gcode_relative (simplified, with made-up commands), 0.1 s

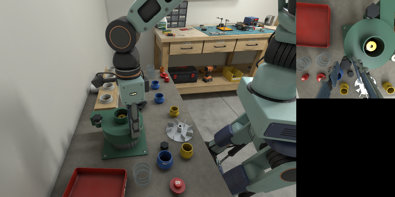R 482 212 149, -1 1 -100, 49 -87 -1, 40. Base. Camera 356 551 505, 18 -80 -57, -98 -21 -2

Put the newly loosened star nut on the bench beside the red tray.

G91 G1 X0.0 Y0.0 Z0.0 A-0.5 B-0.1 C-1.1 S40.2
